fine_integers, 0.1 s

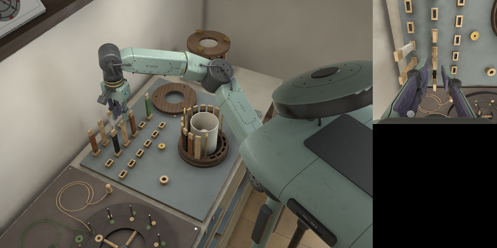R 712 259 1049, 0 0 -100, -91 -43 0, 24. Base. Camera -141 603 1916, 56 -42 -72, -60 -80 0
71160,25923,104851,26504,-16829,-51,2404,0,0,0

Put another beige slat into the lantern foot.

71160,25923,103851,26509,-16840,-50,2404,-12,-22,0
